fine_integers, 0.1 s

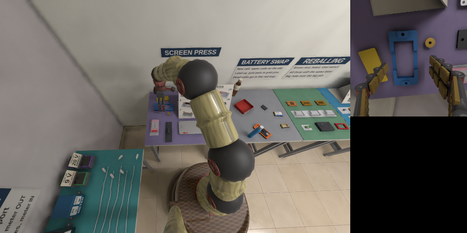R 624 235 762, -1 0 -100, -99 11 1, 93. Camera 48 190 1504, 53 -4 -85, -8 -100 0
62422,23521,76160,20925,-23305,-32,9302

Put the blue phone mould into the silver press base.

62646,23737,75990,20941,-23376,-65,8010
